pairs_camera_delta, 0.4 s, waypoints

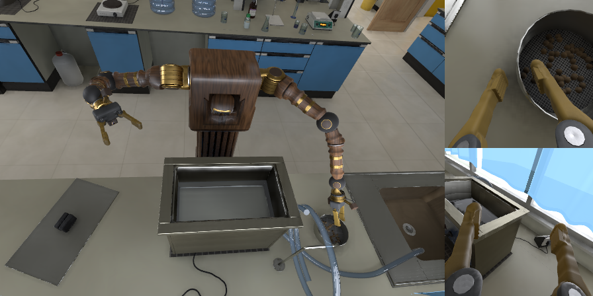R -330 -51 737, 66 68 -34, -74 49 -46, 100. L 592 366 1117, 18 95 24, -75 29 -59, 36. Camera 1080, 10 -61 -79

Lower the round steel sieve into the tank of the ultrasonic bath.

R: position x=+0 y=+0 z=+0 | L: position x=+0 y=+1 z=+2 rotation rx=+0.2 ry=+0.0 rz=-0.4 grip=-36
